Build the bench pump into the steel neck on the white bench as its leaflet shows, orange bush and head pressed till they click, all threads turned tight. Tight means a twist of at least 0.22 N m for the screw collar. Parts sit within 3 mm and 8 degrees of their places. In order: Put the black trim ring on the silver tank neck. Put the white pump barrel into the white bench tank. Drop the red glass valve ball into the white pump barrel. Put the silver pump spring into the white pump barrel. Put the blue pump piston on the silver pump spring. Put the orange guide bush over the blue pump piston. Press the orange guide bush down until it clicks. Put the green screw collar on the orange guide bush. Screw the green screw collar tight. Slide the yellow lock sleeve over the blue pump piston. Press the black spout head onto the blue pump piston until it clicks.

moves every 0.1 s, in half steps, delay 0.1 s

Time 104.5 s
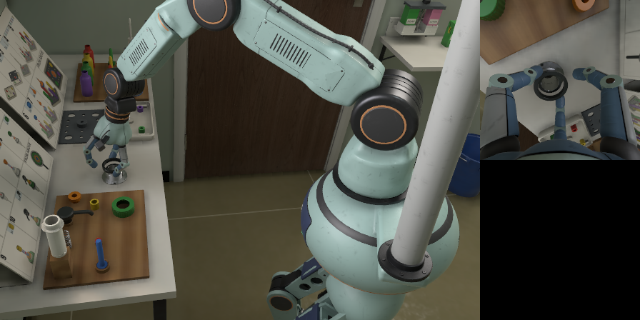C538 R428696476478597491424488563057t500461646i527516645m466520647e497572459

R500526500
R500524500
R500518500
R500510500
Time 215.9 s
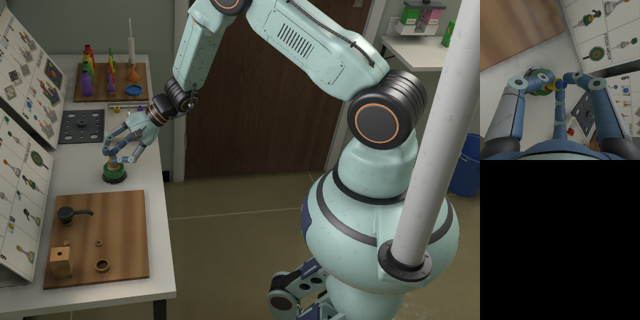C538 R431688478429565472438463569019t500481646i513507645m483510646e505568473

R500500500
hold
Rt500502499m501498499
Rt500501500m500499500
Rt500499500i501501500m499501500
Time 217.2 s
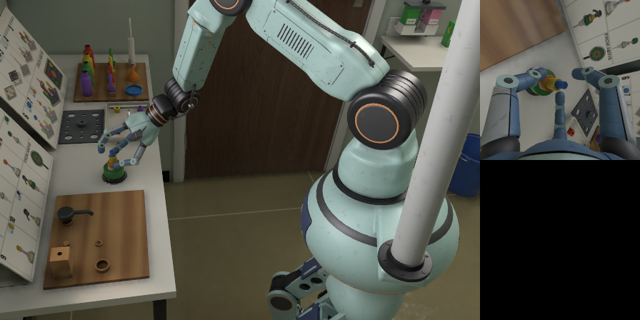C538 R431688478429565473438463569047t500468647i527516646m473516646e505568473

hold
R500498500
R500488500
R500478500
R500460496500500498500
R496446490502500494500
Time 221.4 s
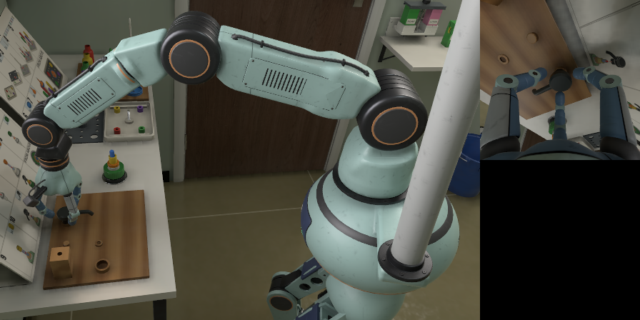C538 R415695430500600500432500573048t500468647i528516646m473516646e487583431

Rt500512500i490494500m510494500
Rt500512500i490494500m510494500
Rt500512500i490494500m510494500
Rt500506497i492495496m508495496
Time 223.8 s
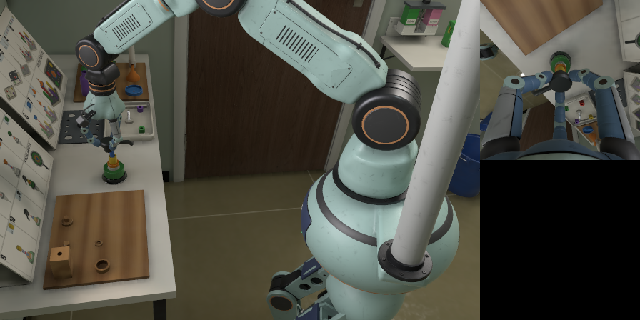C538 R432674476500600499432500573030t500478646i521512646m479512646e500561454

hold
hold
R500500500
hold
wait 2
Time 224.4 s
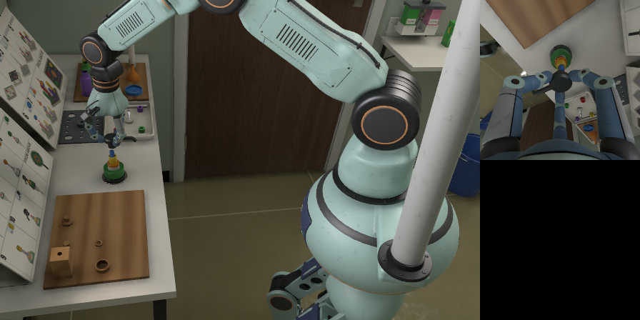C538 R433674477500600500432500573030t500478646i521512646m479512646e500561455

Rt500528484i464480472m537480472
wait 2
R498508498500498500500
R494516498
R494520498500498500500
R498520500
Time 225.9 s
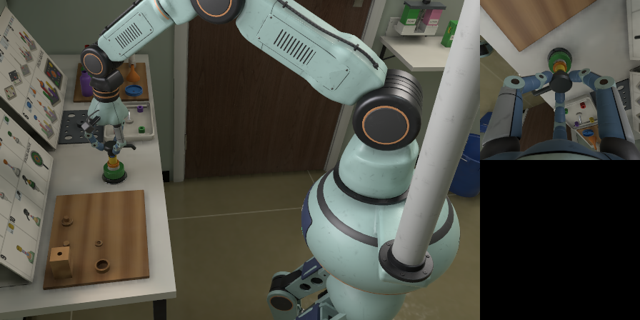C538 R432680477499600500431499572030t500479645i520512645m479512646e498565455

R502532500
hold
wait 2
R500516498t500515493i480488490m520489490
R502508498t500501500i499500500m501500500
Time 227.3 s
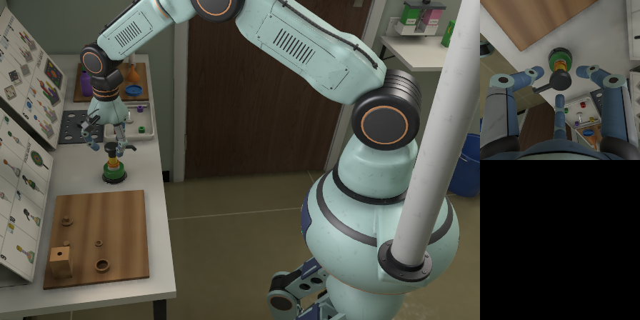C538 R432678477500600500431500572060t500463646i533519647m467519646e499562455

R516446501496498514500
R526452503493496522500
R532466503491494528500
R534476503489494532500
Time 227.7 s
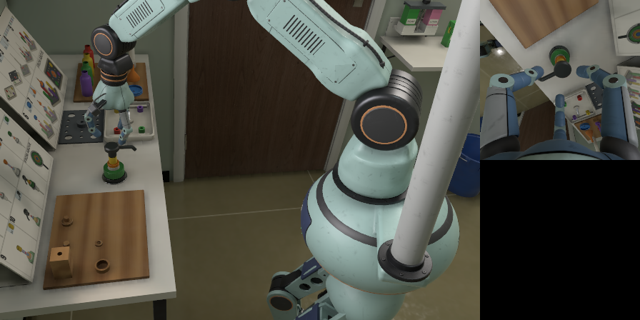C538 R436667477487599496429494570060t500463646i533519647m467519647e508548455

R534486503489494530500
R532490505491494528500
R532492505491494528500
R530492503491496528500
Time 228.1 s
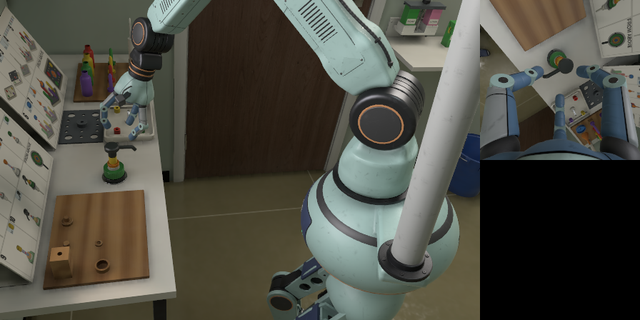C538 R443663478463592487429482568060t500462646i533519647m467519647e516540458

R530494503491496528500
R528494503491494528500
R526494503493494526500
R520494503493496522500
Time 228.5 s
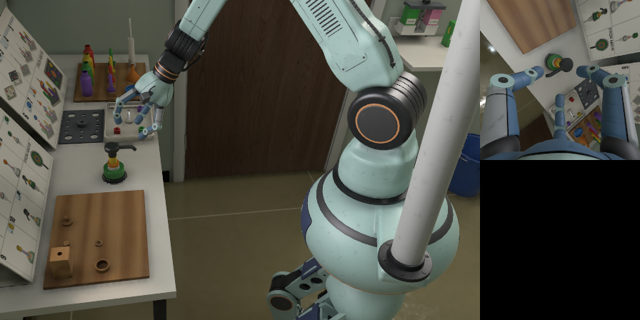C538 R449661479446582480432471567060t500462646i533519647m467519647e522538462

R514496502496496514500
R508498502498498510500
hold
R502500500
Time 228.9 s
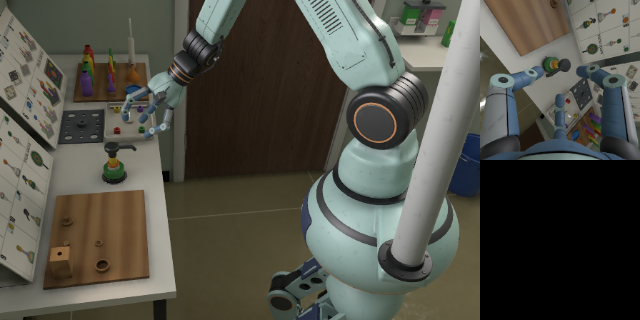C538 R450661479440577477433468567060t500462646i533519647m467519647e523538465

hold
hold
hold
hold
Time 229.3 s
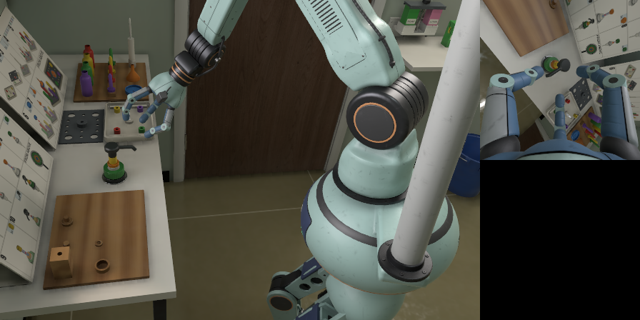C538 R451661479440577477433468567060t500462646i533519647m467519647e523538465

hold
hold
hold
hold
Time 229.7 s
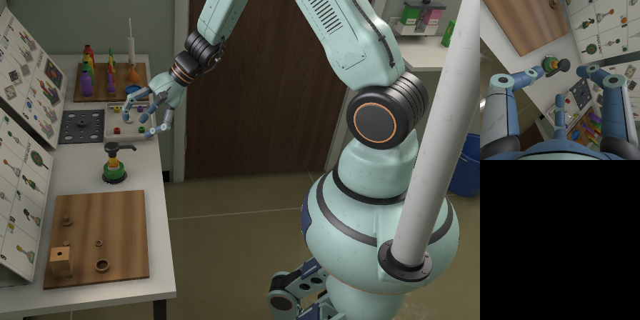C538 R451661479440577477433468567060t500462646i533519647m467519647e523538465

hold
hold
hold
hold
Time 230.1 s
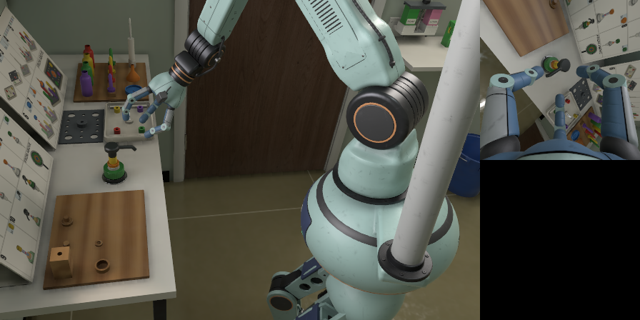C538 R451661479440577477433468567060t500462646i533519647m467519647e523538465

done
